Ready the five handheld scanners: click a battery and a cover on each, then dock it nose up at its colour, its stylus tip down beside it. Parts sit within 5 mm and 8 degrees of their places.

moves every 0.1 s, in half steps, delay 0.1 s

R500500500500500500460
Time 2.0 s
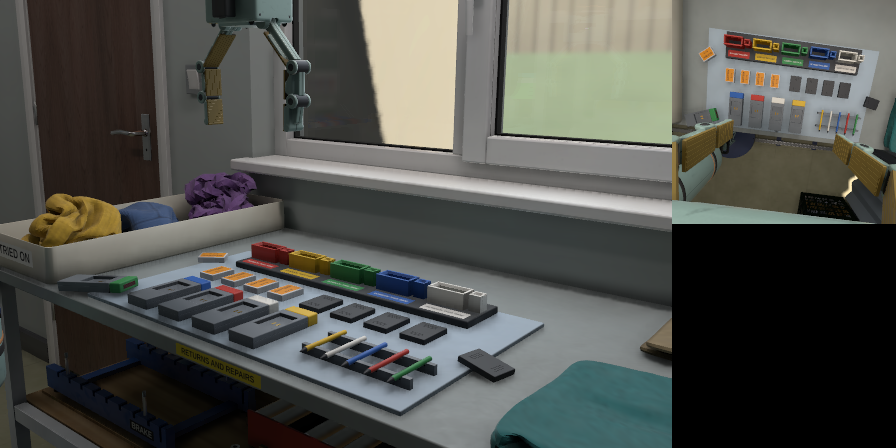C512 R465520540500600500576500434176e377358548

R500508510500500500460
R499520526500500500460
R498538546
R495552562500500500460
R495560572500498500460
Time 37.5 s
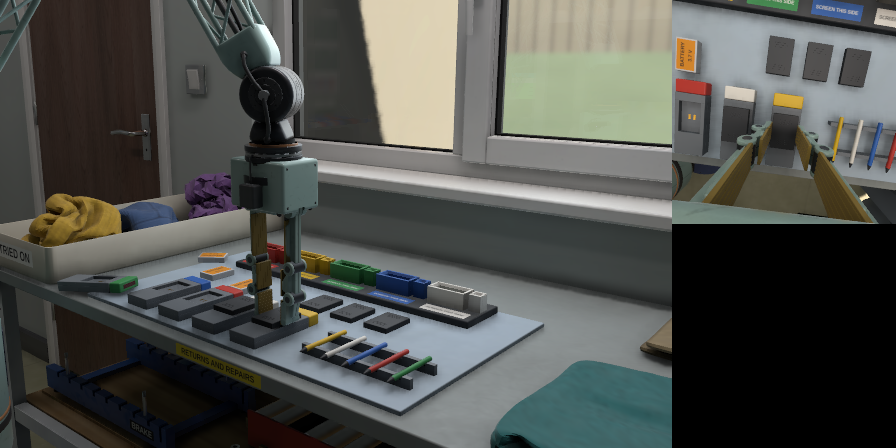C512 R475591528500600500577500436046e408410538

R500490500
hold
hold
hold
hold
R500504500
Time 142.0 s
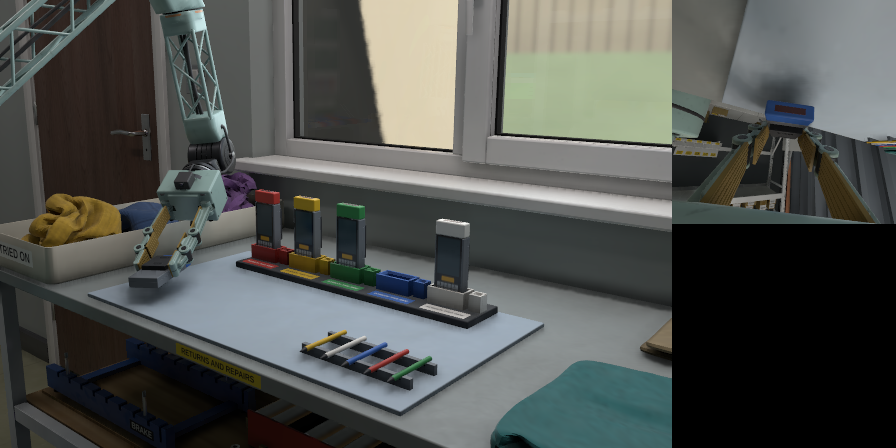C512 R418578579483551416595486473057e397425626

R580408495496544442500
R602432495494550436500
R612452494492554430500
R614472496492556430500
R610482496492556430500
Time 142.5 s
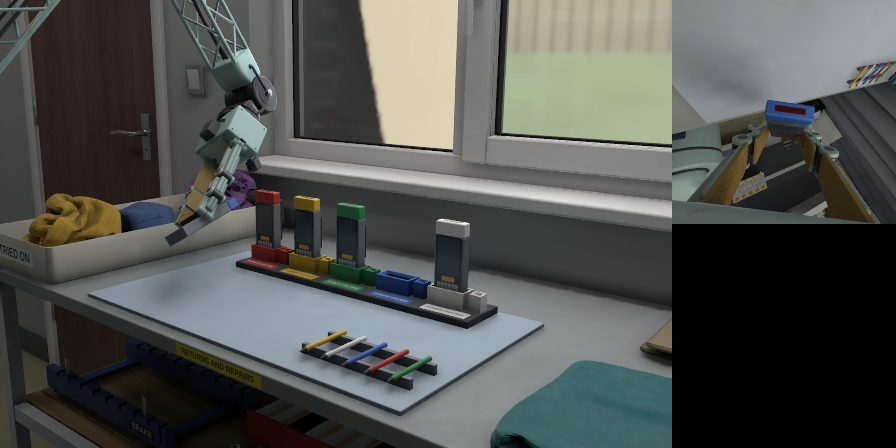C512 R440562578477560424556444439057e397417609

R606486496492558430500
R604486496492560432500
R602486495494564434500
R602486495492566436500
R600486497492568440500
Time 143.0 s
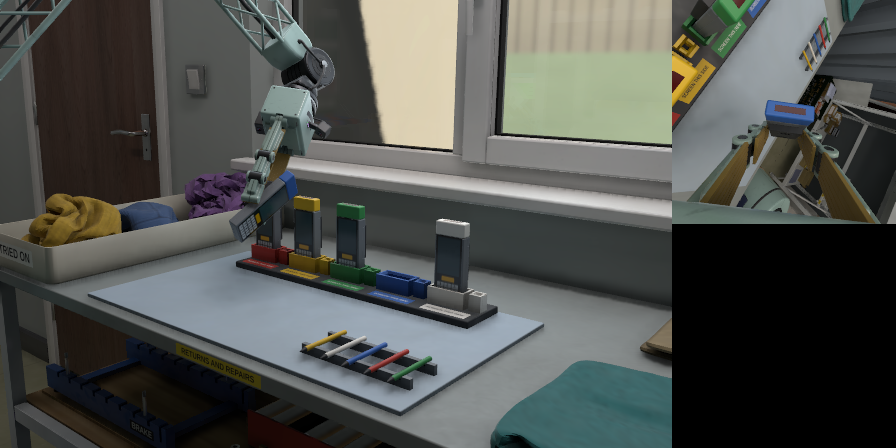C512 R468557577474571434476429434057e407422600

R600488497490568442500
R602488495490570444500
R604488496490572444500
R608488496490574448500
R612488496488576450500
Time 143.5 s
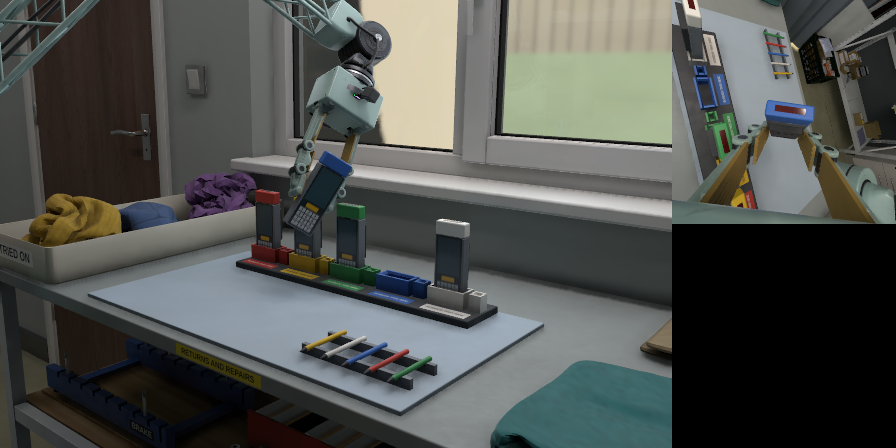C512 R494552576471580447414454479057e419432593

R612496496489574456500
R610506496489568460500
R604530494489562466500
R594552495491558470500
R570578498491550476500
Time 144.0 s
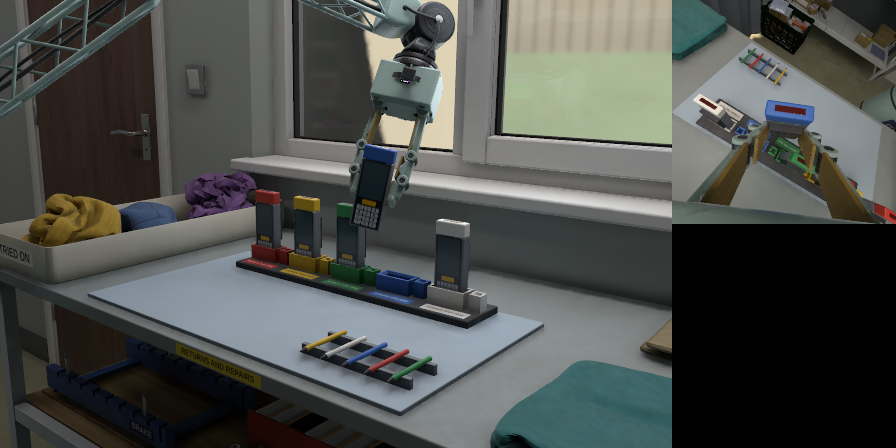C512 R523553575469586460410487542057e439454588

R544586498493540480500
R522576499496524486500
R508554502498514490500
R502530502
hold
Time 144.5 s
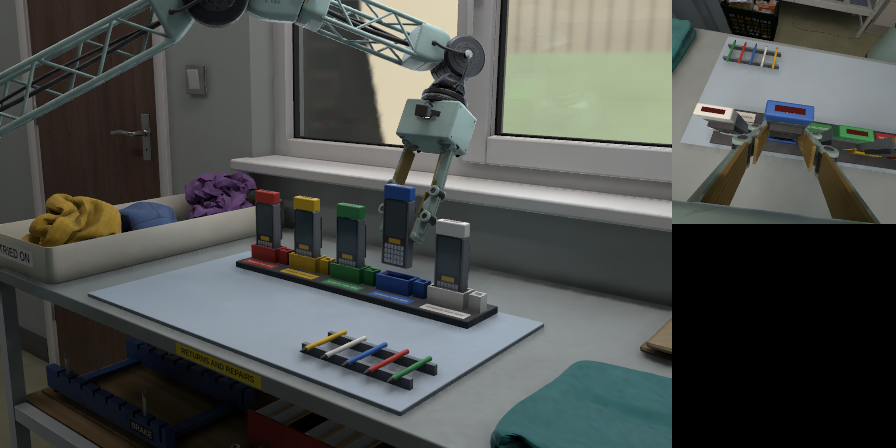C512 R531571575469588464424500565057e445464587

hold
hold
hold
hold
R500500502
hold
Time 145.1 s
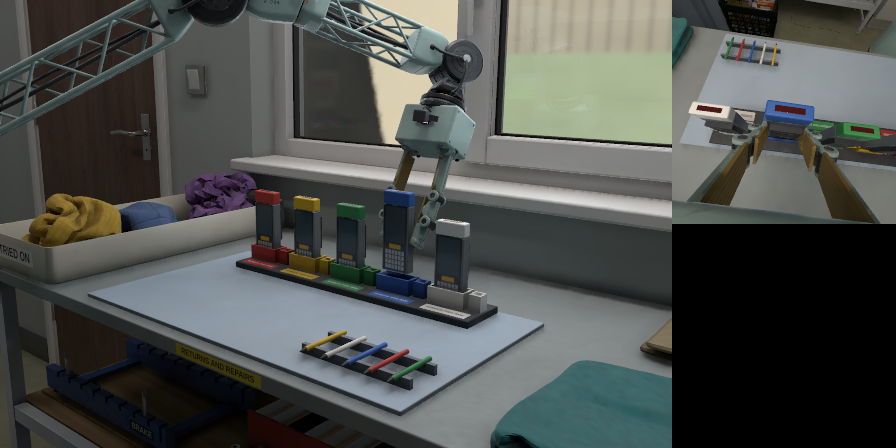C512 R531571575470588465424500565057e445464586

hold
R500500500
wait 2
R500506500
R500516500
R500526500
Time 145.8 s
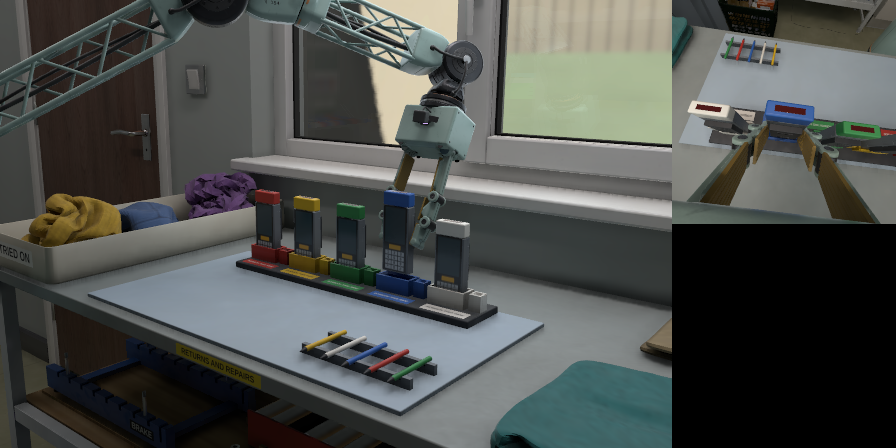C512 R531572575470589465424500565057e445464587

R500530500
R500532500
R500530500
R500522500
R498512500
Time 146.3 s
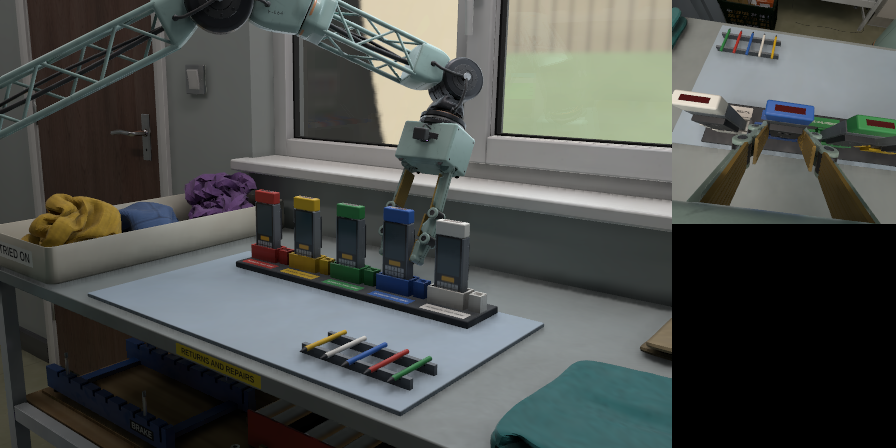C512 R531581575469588464424500565057e447468587

R498504500
hold
hold
R498506500500500500514
hold
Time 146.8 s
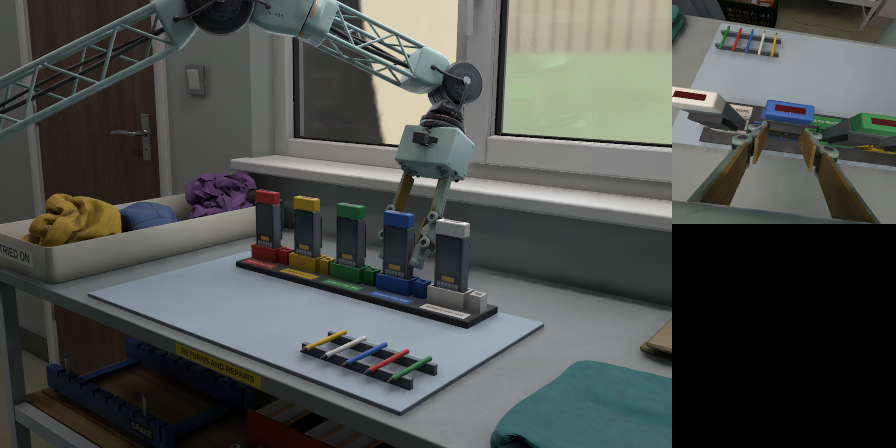C512 R531581575470588464424500565057e447468587

hold
hold
hold
hold
hold
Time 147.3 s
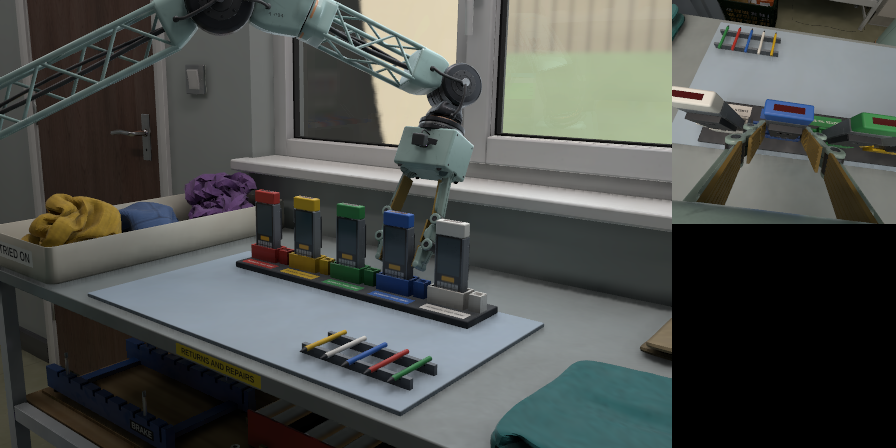C512 R531582575470588464424500565071e447467587

hold
R494474490
R483448481
R475418469
R471412467
R473418467
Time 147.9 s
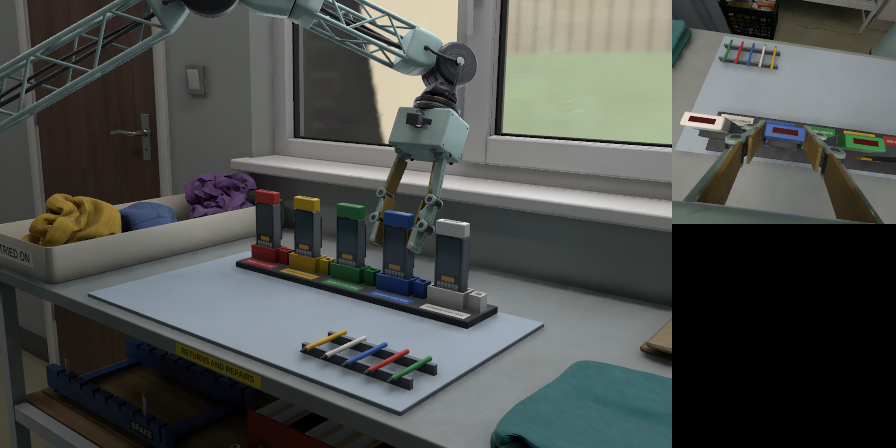C512 R526567569470589464424501565071e440455583

R479440471502496504460
R483472459506480512460
R484496443511464518460
R486514430515448526460
R488520430519436529464
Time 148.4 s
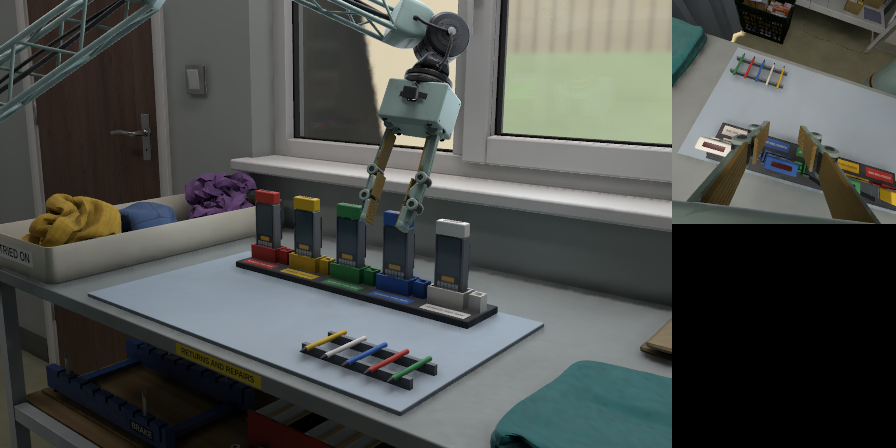C512 R521560557469588464411487543044e436448576

R490524434521430531500
R490520438521430531500
R492522446523430531500
R492520448523430533500
R492520448521430533500
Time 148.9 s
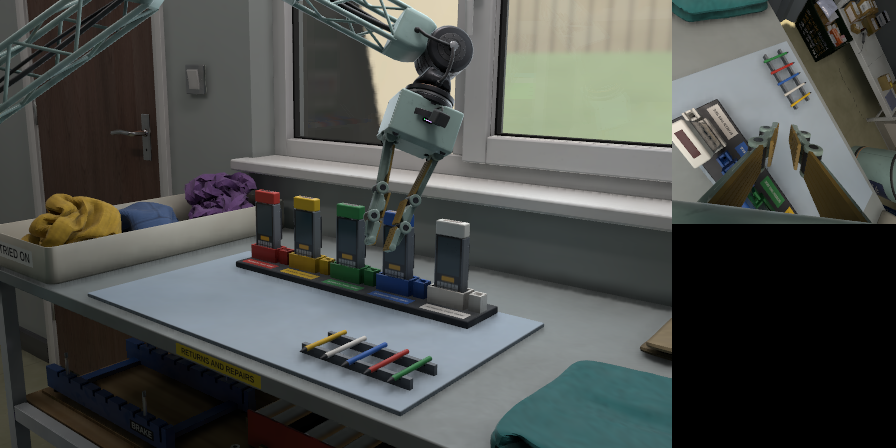C512 R519567539467587463416455470022e437449568

R492520450523430533500
R492520452523430533500
R492520452523430533500
R492520454523432533500
R492520450525432533500
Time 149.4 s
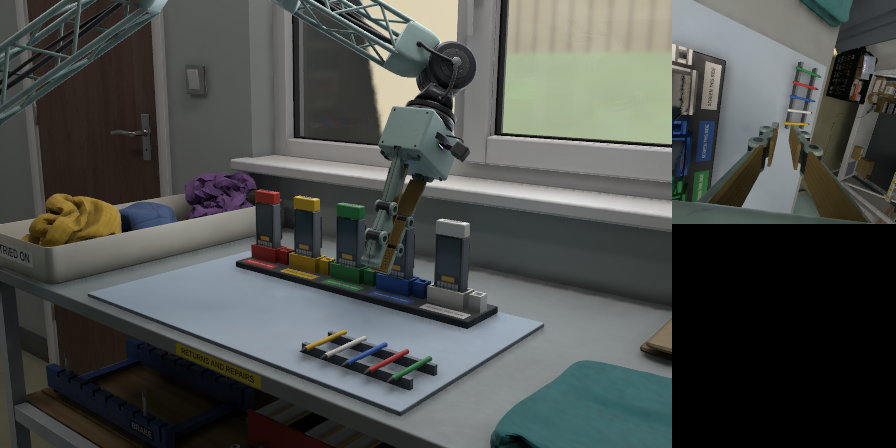C512 R517572526465585460469449420022e439451562

R492520450525432533500
R492520448525432533500
R492522448525432535500
R492524444525432535500
R492526442525432535500
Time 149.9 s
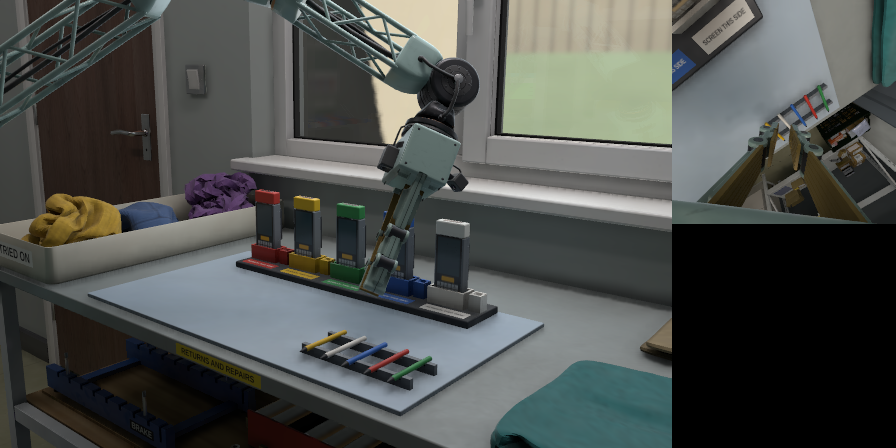C512 R514578512463583458538473412022e440454555

R490530438525434533500
R490536436523440531500
R490536444517452525500
R495534462511470516500
R497526480504484508500
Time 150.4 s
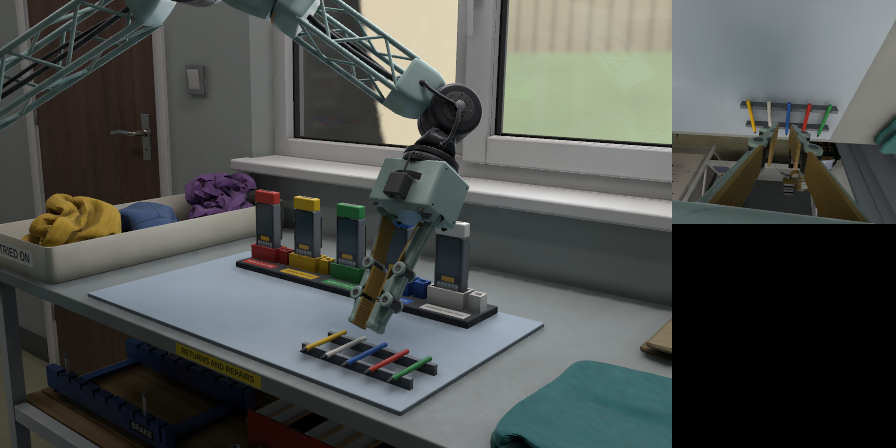C512 R512587499462582457574499433022e443458547

R500514494
R500504500500498500500
hold
hold
hold
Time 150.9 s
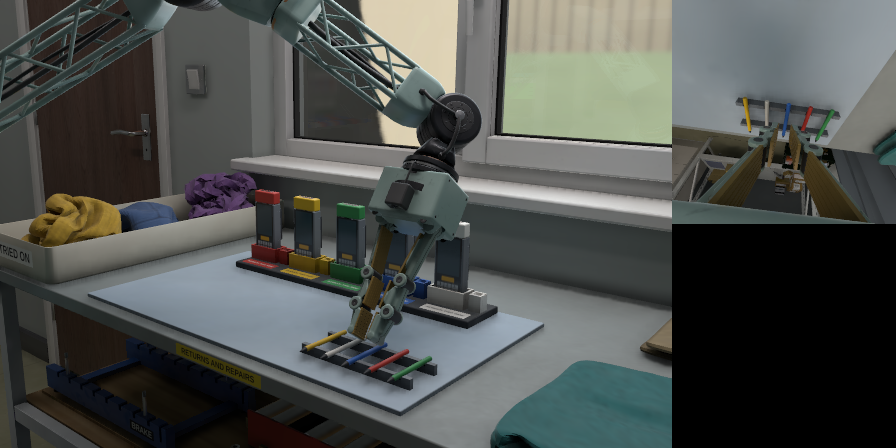C512 R512588498463582457576500435022e443459547

R502512500
R504526500
R502530500
R500520500
R500508502
hold
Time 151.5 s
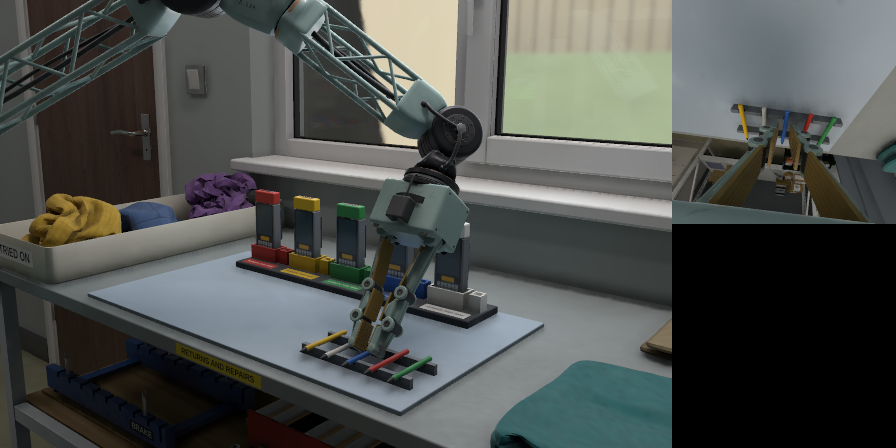C512 R513594498462582456576500435022e445462547

R500500500
R500500500500500500478
hold
hold
hold
hold
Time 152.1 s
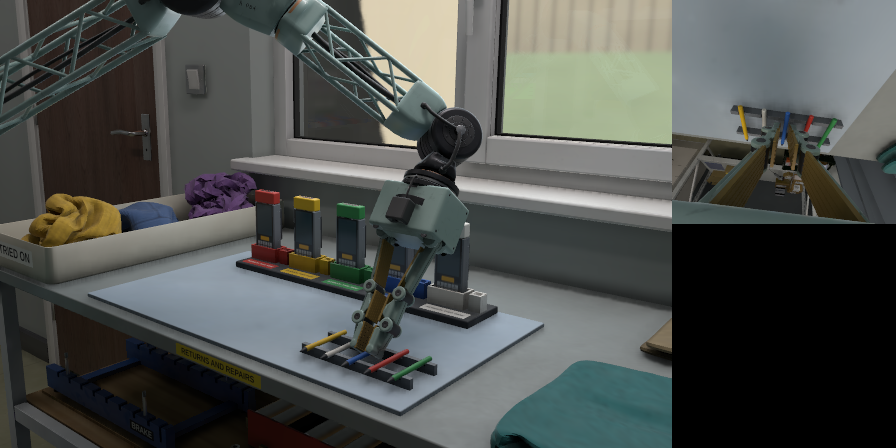C512 R513594498463582456576500435007e445462547

hold
R500500500
hold
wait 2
R500482504502500498500
R504462514506500494500
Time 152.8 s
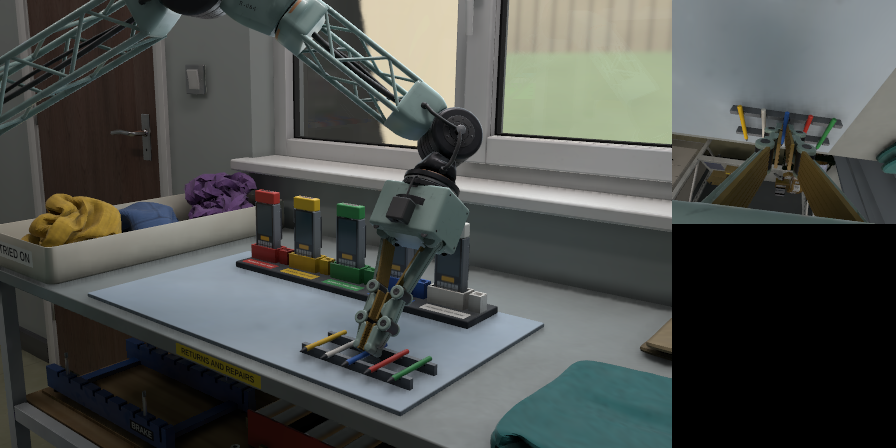C512 R513594498463582456576500435006e444461547

R513452542519500483500
R522458569533500473500
R527466587549500460500
R529468593558500452500
R527472581560502452500
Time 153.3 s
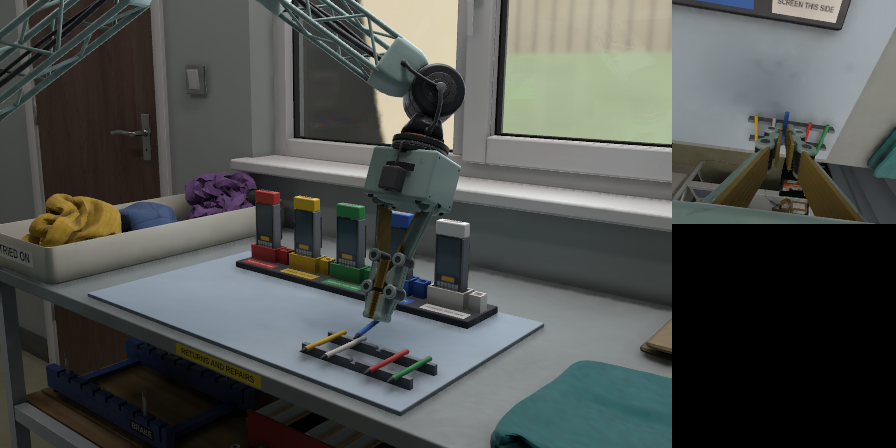C512 R518584514482596477577499436006e429440546

R524476567557502456500
R522482555551502460500
R518482549545500464500
R516484545541500469500
R515486541539500471500
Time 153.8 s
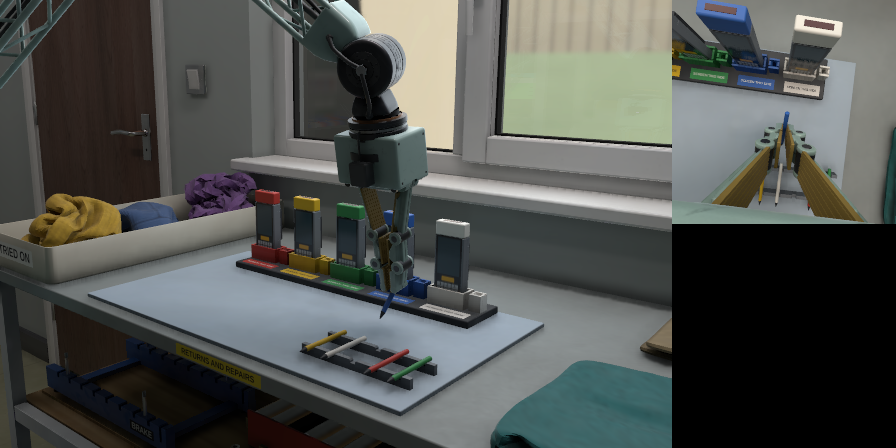C512 R524578532520596521576499435006e415427536

R515488541537500473500
R515488543535500473500
R518486545535500471500
R520486549535500471500
R522486553535500471500
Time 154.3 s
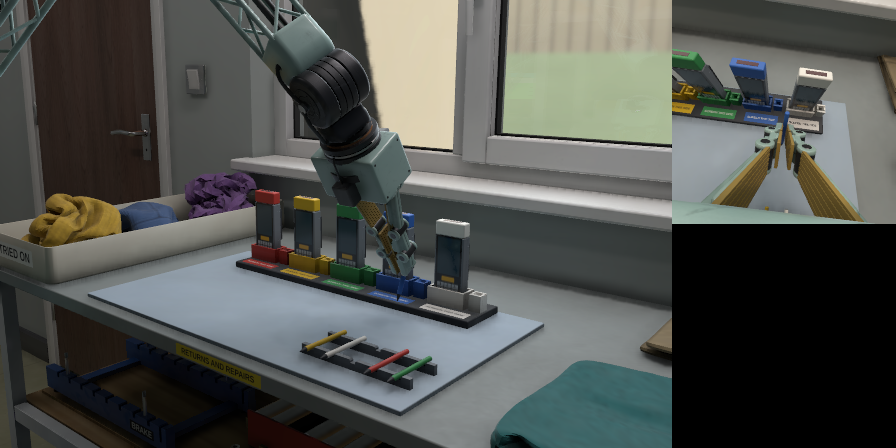C512 R528574543539580545576499435006e413426530

R524486561535498473500
R526488563531500475500
R528496551521500481500
R523502535512500490500
R513504518
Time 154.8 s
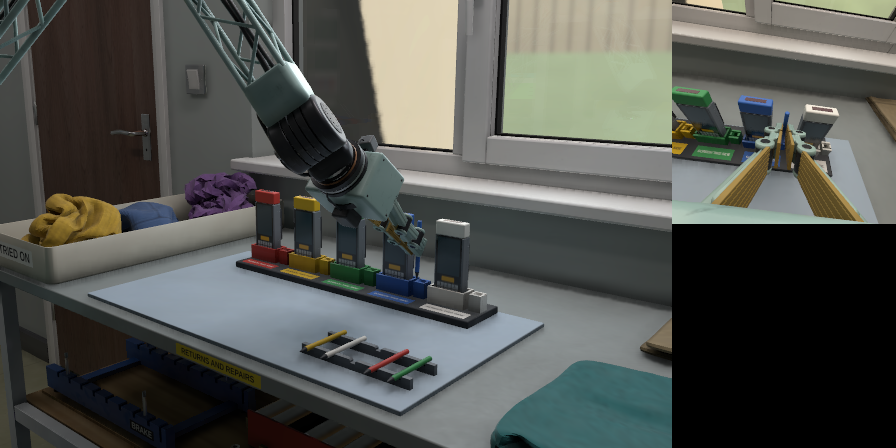C512 R534572557553559561576499435006e418431529

hold
hold
R500500500502500500500
hold
hold
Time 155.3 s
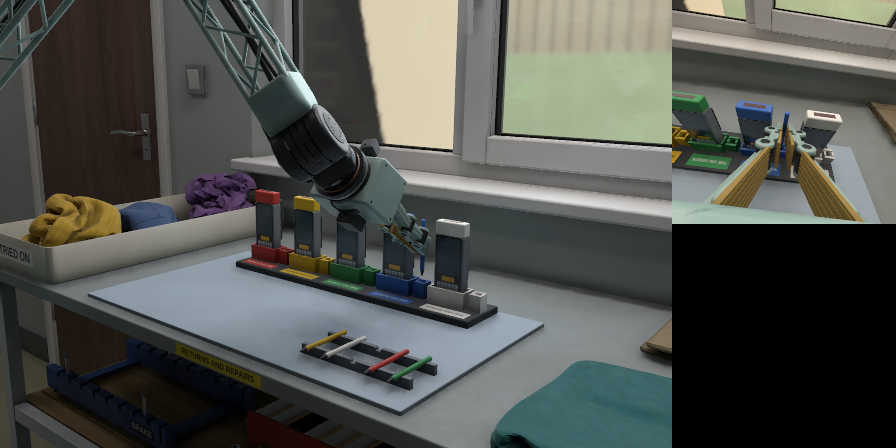C512 R535572559553558562576500435006e419432528

R500508500
R500518500
R500528502
R500532500
R500534500
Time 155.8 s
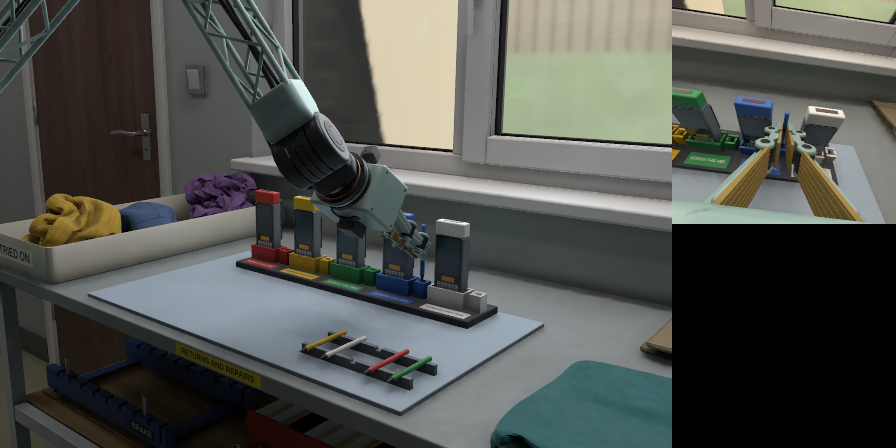C512 R535577559553557562576500435006e421435528

R500532500
R500522500
R500514500
R500506500
R500504500
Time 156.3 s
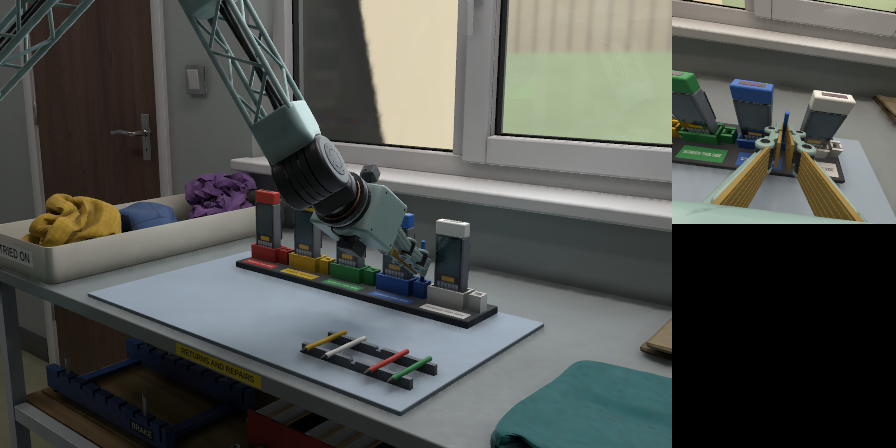C512 R535582559553557562576500435006e424438527

hold
hold
R500504500500500502510
R500504500500500502508
hold
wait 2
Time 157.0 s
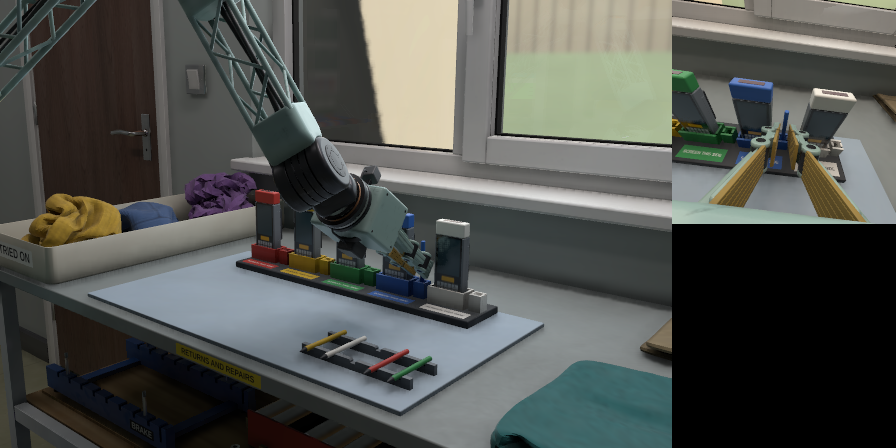C512 R535583559553557563576501435014e424439526

hold
hold
hold
R485492484
R473486465498500500508
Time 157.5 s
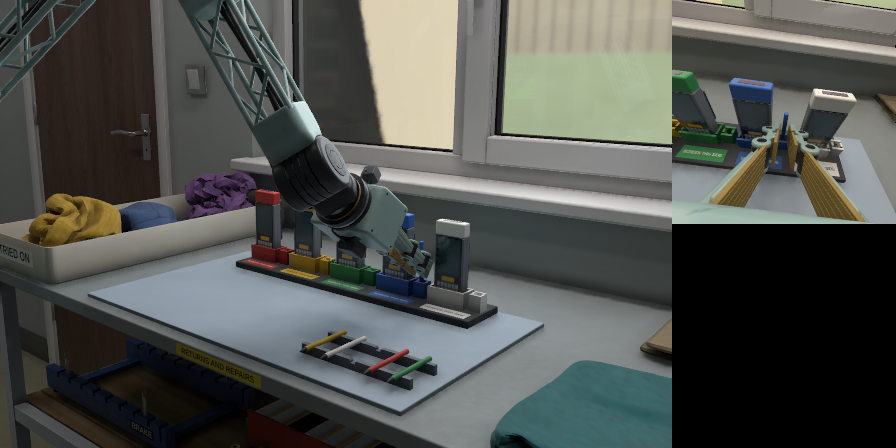C512 R534582558553558562576501435014e423438526

R474486443490500508500
R484496433481498517500
R490500428473498523500
R494502430469500527500
R498504438467500527500
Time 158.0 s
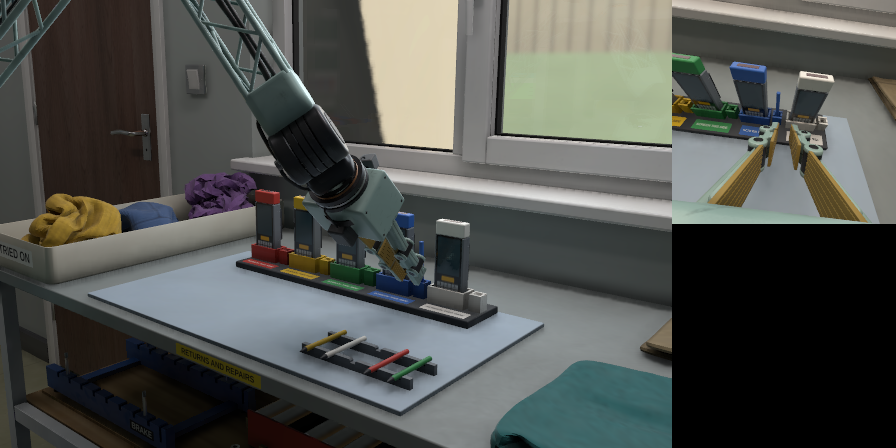C512 R529581539541576550576501435022e417432524

R498502442467500527500
R500502446467500527500
R500502448467502525500
R500504448465502527500
R500504448463500529500
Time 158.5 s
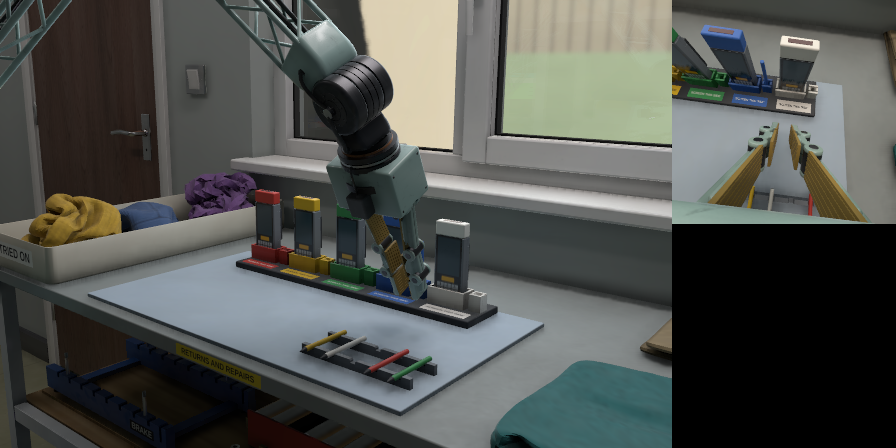C512 R529581525521594527576502435022e419432529

R500506444461500531500
R500506438457500531500
R500506430453500536500
R499506422447500542500
R499508412445500544500
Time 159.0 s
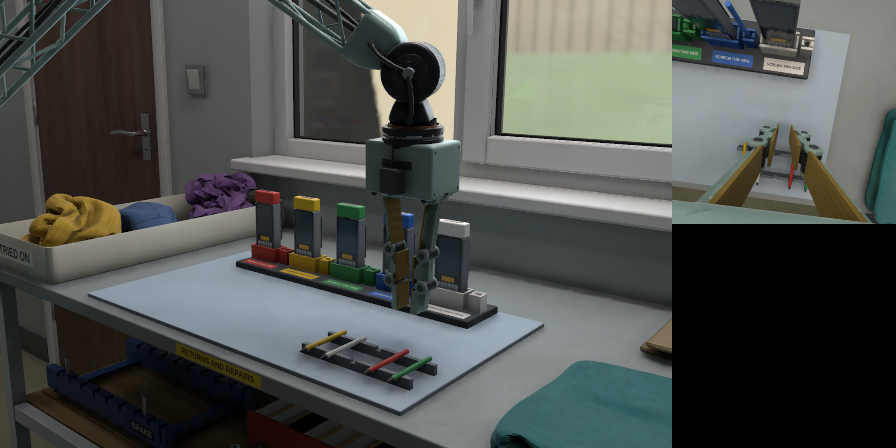C512 R528582510493600495576502435022e431444536

R501510408443500542500
R499512406449500538500
R499516412455500534500
R498520432467500523500
R501524460478498515500
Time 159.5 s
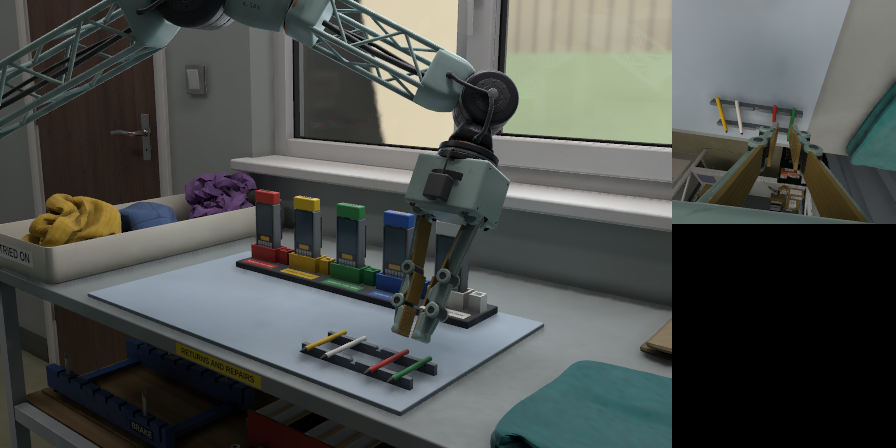C512 R528586486464584460575501434022e449471539

R499516480486498506500
hold
hold
R500500500
R500502500
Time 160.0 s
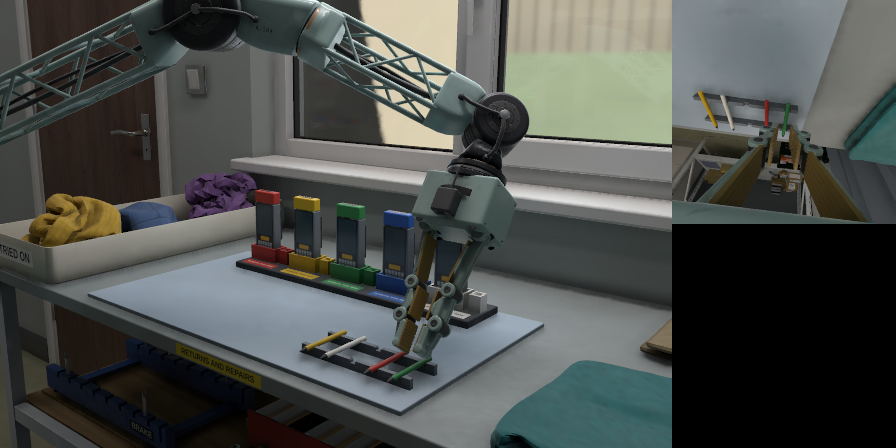C512 R528588485463582456576500435022e451475539

R500510500
R502522502
R502528500
R502524500
R500514500
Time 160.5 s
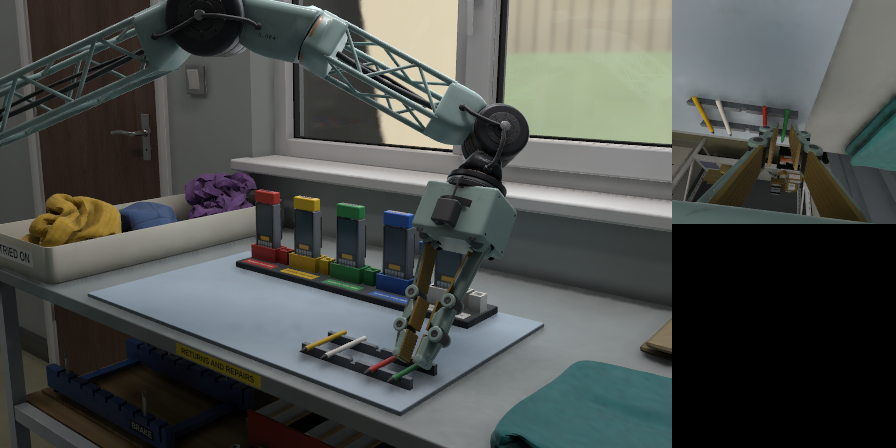C512 R528593485463582456576500435022e452478539

R500506500
hold
R500500500500498500478
hold
hold
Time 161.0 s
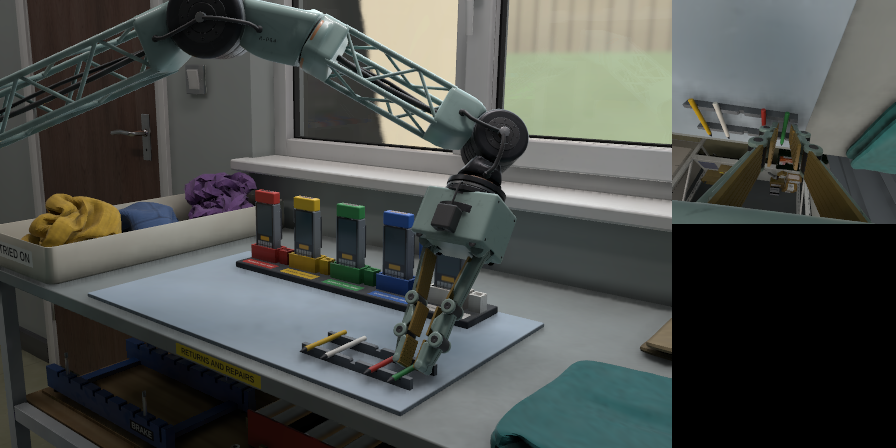C512 R528594485463582456576500436022e452478540

hold
hold
hold
hold
hold
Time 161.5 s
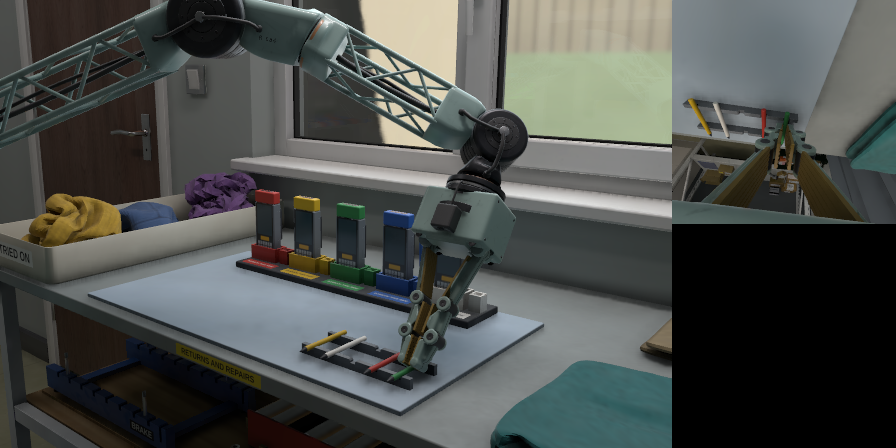C512 R528594485463582456576500436006e452478540

R498474504504500498500
R496450512506500496500
R489438540516502487500
R482448569523502481500
R477456585531500475500
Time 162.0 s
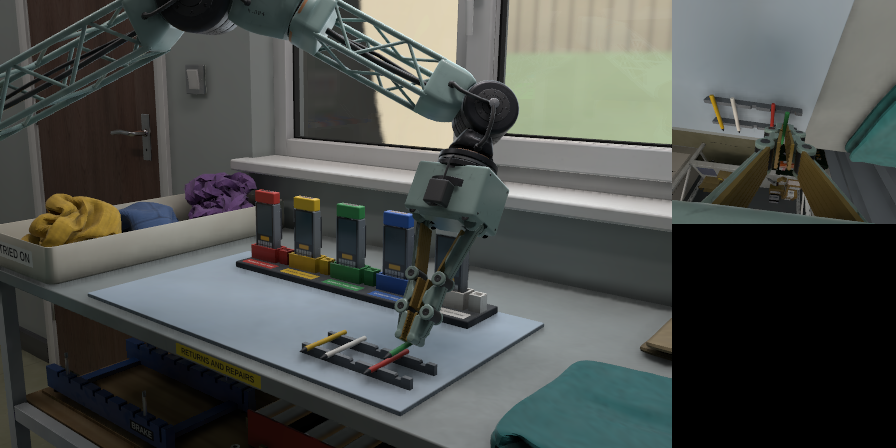C512 R526583493470588463576499435006e444463541

R477468589537500471500
R475478591543502469500
R475482597551502464500
R475482597553500460500
R477482589551500462500
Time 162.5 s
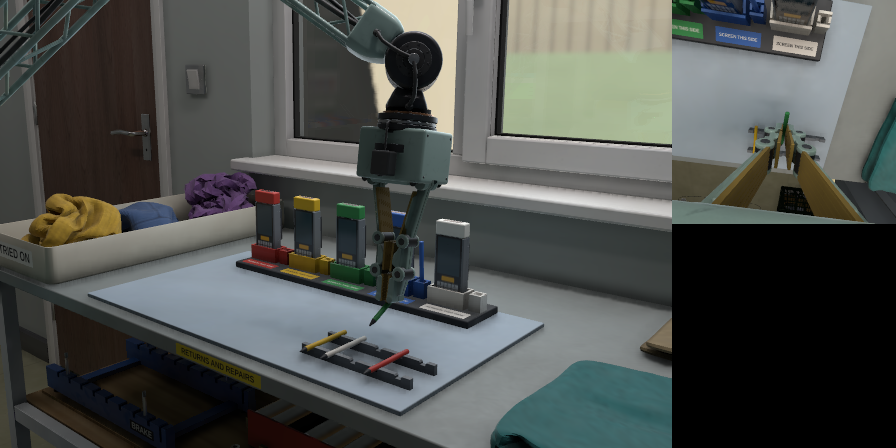C512 R519577518499600495577498436006e422432541

R481484581547502466500
R482488571543500471500
R484488565539500473500
R486490559537500475500
R486490559533498475500
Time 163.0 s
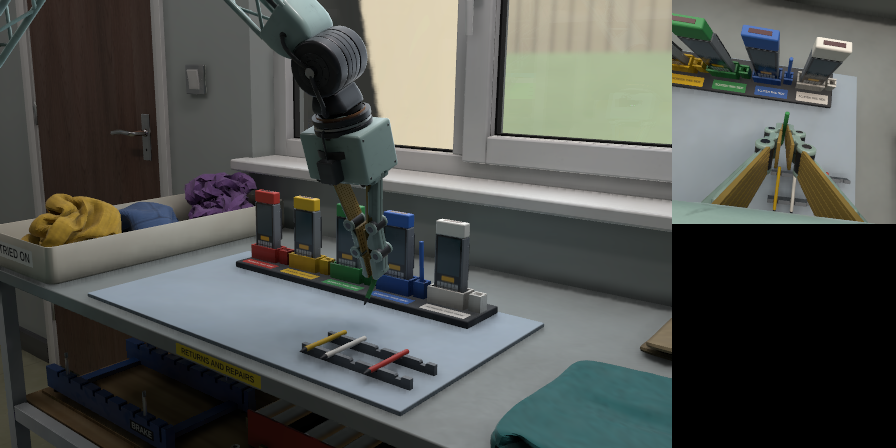C512 R514574537525593528576499435006e406419536

R486490557531498477500
R486490559531500477500
R486490563531500477500
R484490569531498477500
R483488579531498477500
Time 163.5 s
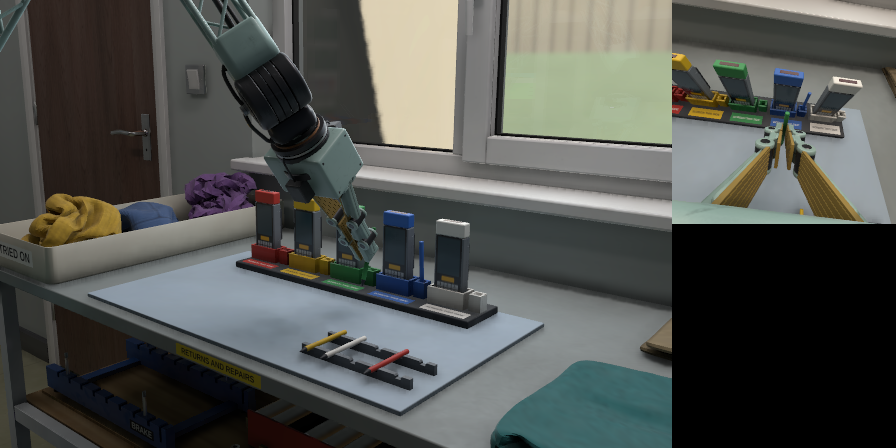C512 R510571553543575549576499434006e402416534

R485490591531498475500
R495494590525498479500
R513504576518498485500
R526512559512498494500
R530514545
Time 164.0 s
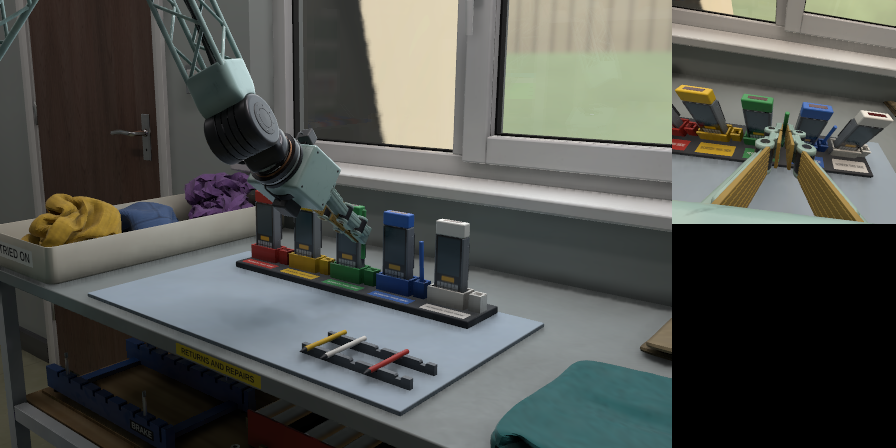C512 R511571575553558562576500435006e407420537

R521510527
R510504512
hold
R500500500
hold
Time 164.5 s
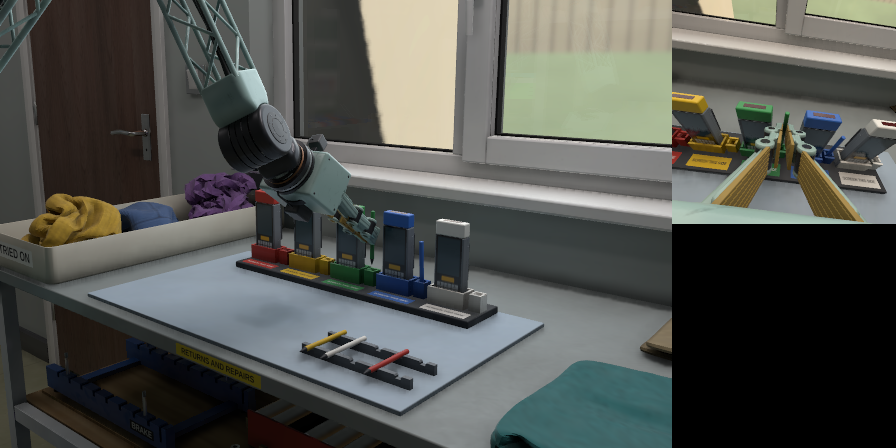C512 R513572577553558562576500435006e410422539

R500504500
R500512500
R500522500
R500530500500500498500
R500532500
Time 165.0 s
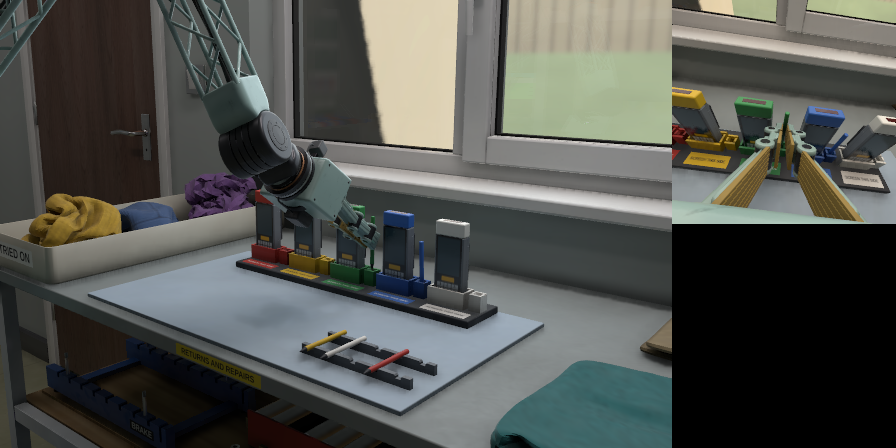C512 R513576577553557562576500435006e413424538

R502534500
R500526500
R500518498
R500508500
hold
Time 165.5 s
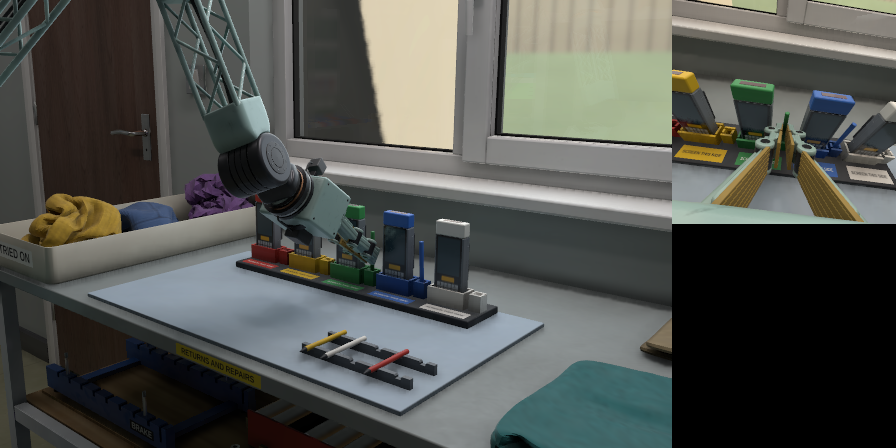C512 R514582577554557562576499435006e417428537

R500502500498500502500
hold
hold
R500502500500500500510
R500502500498500502508
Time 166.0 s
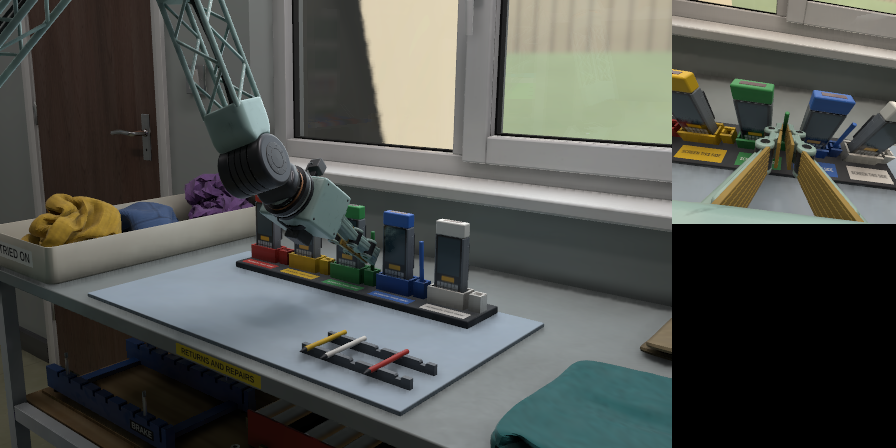C512 R514582577554557562576499435006e417428537

hold
hold
hold
hold
hold
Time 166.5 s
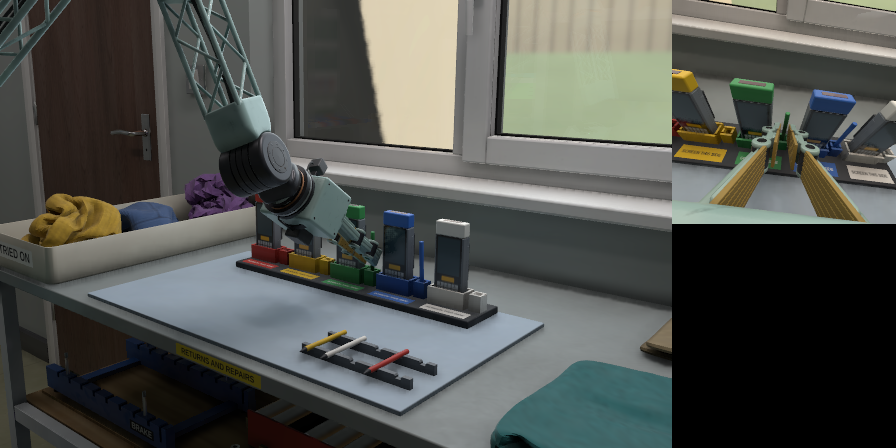C512 R514582577553558562576499435014e417428537

hold
R485492482
R471486463498500502508
R468486443488500510500
R476498435477498521500
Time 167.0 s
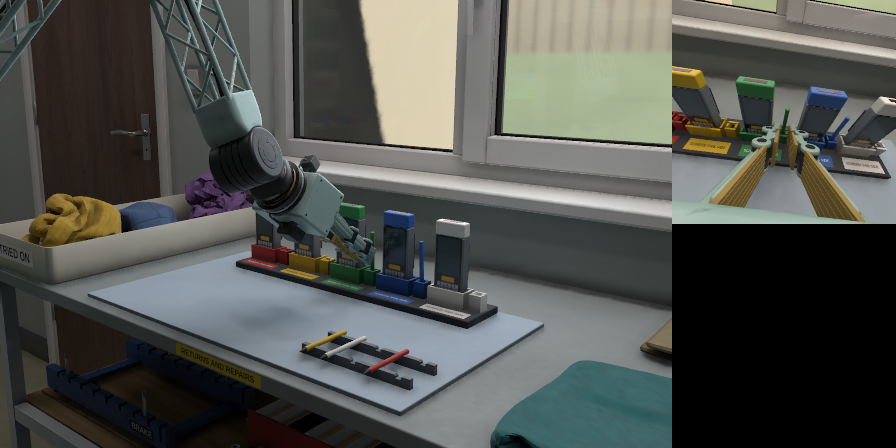C512 R508580569551563558576499435023e412424534

R482500437471498527500
R488504442469500527500
R492504452469500525500
R493504456471500525500
R495502462471502523500
